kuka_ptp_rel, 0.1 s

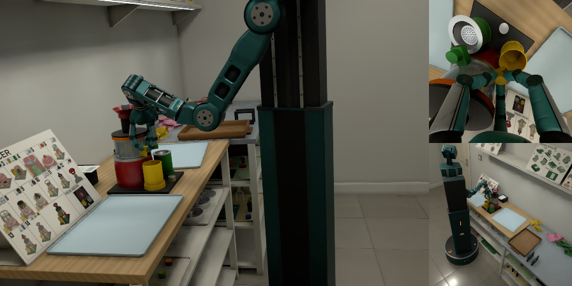R joints 75 28 92 -45 -105 -110, 124 -472 940, -2 -12 -99, 94 33 -6, 14, tips 0 -15 151, 13 8 151, -13 8 151. Torso joints 713. Base. Camera 1205 510 1320, -81 -52 -26, -51 85 -9

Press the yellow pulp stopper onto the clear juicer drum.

PTP_REL {A1 0.01, A2 0.00, A3 -0.17, A4 0.04, A5 0.12, A6 0.10}
GRIP(0.3)
